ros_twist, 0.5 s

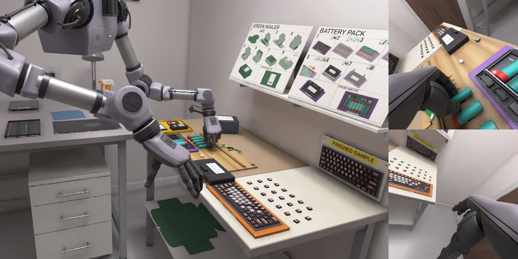R 419 -479 215, 0 0 -100, 100 0 0, 96, tips 15 -12 123, 26 105 124, 5 106 125, -16 106 122, -40 102 103. L 468 309 25, -8 13 -99, -47 87 15, 14, tips 15 -32 125, 22 -61 126, 5 -61 126, -11 -40 64, -27 -38 58. Base. Camera 517 -1169 593, -7 95 -32, 99 10 6

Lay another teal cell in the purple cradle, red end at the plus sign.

right_twist: {linear: {x: 0.000, y: 0.000, z: 0.000}, angular: {x: 0.00, y: 0.00, z: 0.00}}
right_gripper: {position: 0.096}
right_thumb: {thumb_x: 0.000, thumb_y: 0.000, thumb_z: 0.000}
right_index: {index_x: 0.000, index_y: 0.000, index_z: 0.000}
right_middle: {middle_x: 0.000, middle_y: 0.000, middle_z: 0.000}
right_ring: {ring_x: 0.000, ring_y: 0.000, ring_z: 0.000}
right_little: {little_x: 0.000, little_y: 0.000, little_z: 0.000}
left_twist: {linear: {x: -0.001, y: -0.001, z: 0.023}, angular: {x: 0.00, y: 0.00, z: 0.00}}
left_gripper: {position: 0.000}
left_thumb: {thumb_x: 0.000, thumb_y: 0.000, thumb_z: 0.000}
left_index: {index_x: 0.000, index_y: 0.002, index_z: -0.001}
left_middle: {middle_x: 0.000, middle_y: 0.003, middle_z: -0.001}
left_ring: {ring_x: 0.000, ring_y: -0.002, ring_z: -0.009}
left_little: {little_x: 0.000, little_y: 0.000, little_z: -0.006}
cmd_vel: {linear: {x: 0.000, y: 0.000}, angular: {z: 0.000}}
